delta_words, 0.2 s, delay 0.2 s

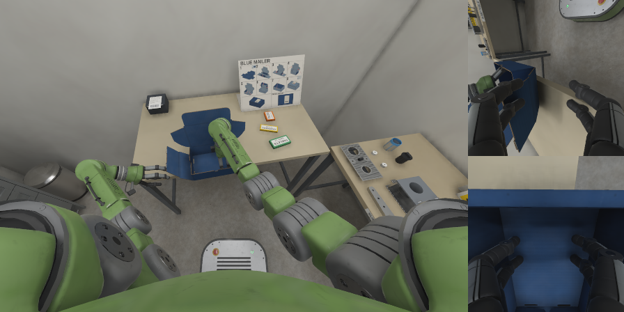R -58 751 453, 0 100 0, 23 0 -97, 82, tips 18 -49 147, 18 49 146, -18 49 146, -18 -48 146. L -335 697 326, 72 66 20, -67 74 -5, 72, tips 18 44 147, 18 -44 146, -18 -44 146, -18 44 146. Base. Head 0 57. Camera 1568, 0 84 54, 100 0 0

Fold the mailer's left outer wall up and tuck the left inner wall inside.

R right 3 down 19 near 7 tipaway 0 open 8t500500500i500508501m500501501r500499501 L right 49 up 34 away 37 tipnear 1 cw 4 open 1t500500500i500500500m500498500r500500500 B500500500
